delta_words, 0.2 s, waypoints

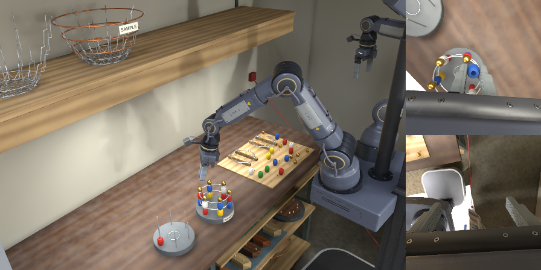R 722 615 1657, 0 100 0, 73 0 69, 110. L -39 830 1177, -23 97 -3, -12 0 99, 20. Base. Camera 993, -2 48 87, 100 4 0

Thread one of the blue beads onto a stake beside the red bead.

R right 0 tipaway 0 L left 40 down 5 near 41 tipaway 0 close 11 B500500500
